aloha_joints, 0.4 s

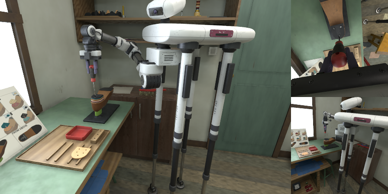R joints 89 112 -60 117 -56 104 157, 564 -136 323, 0 0 -100, -88 47 0, 31. Torso joints 657. Base. Camera 567 874 521, -30 -89 -35, -95 31 2
[1.551, 1.947, -1.040, 2.041, -0.977, 1.822, 2.732, 0.29, 0.657, 0.000, 0.000, 0.000]

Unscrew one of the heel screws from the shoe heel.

[1.510, 1.889, -1.022, 2.037, -0.999, 1.885, 1.910, 0.20, 0.656, 0.000, 0.000, 0.000]
